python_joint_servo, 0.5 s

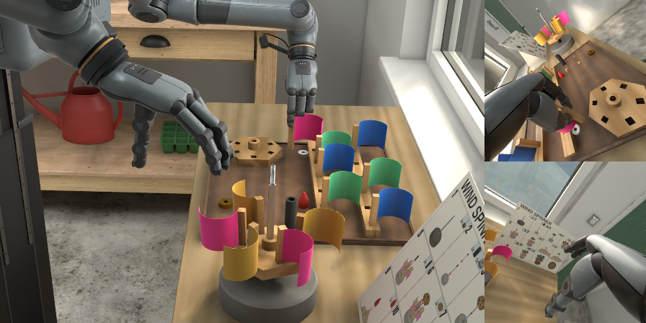R joints 53 124 -59 134 -108 30 -131, 466 -294 379, 22 1 -98, 97 6 22, 96, tips 17 -13 122, 29 106 123, 6 107 125, -18 107 121. L joints -11 46 13 92 87 -84 -80, 394 455 103, 0 -6 -100, -39 92 -6, 0, tips 15 -35 123, 24 -56 124, 6 -44 67, -13 -41 59. Torso joints 780. Base. Camera 828 -1047 812, -31 83 -47, 93 36 2
right.servo_j([0.924, 2.156, -1.027, 2.344, -1.884, 0.515, -2.291])
right.gripper.move(0.096)
right.move_thumb(0.017, -0.013, 0.122)
right.move_index(0.029, 0.106, 0.123)
right.move_middle(0.006, 0.107, 0.125)
right.move_ring(-0.018, 0.107, 0.121)
left.servo_j([-0.194, 0.810, 0.229, 1.604, 1.525, -1.458, -1.388])
left.gripper.move(0.000)
left.move_thumb(0.015, -0.035, 0.123)
left.move_index(0.024, -0.056, 0.124)
left.move_middle(0.006, -0.044, 0.067)
left.move_ring(-0.013, -0.041, 0.059)
torso.move(0.780)
base.move(0.000, 0.000, 0.000)

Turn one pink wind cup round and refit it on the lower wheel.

right.servo_j([0.923, 2.156, -1.028, 2.343, -1.883, 0.514, -2.293])
right.move_index(0.029, 0.106, 0.124)
left.servo_j([-0.272, 0.840, 0.338, 1.867, 1.541, -1.466, -1.106])
left.move_thumb(0.021, -0.052, 0.117)
left.move_index(0.023, -0.039, 0.117)
left.move_middle(0.006, -0.045, 0.064)
left.move_ring(-0.013, -0.043, 0.056)
